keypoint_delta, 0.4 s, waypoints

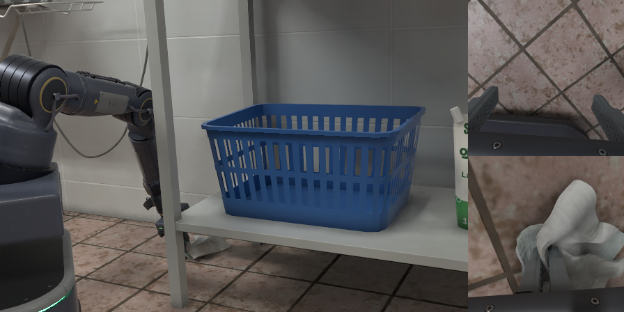R -182 668 1699, 26 95 17, 53 -29 79, 7. L -654 382 1503, 0 100 0, 96 0 28, 110. Camera 689, -1 23 97, 100 6 0

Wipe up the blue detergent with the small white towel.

R489504517509497515512488521 L500500500500500500500500500
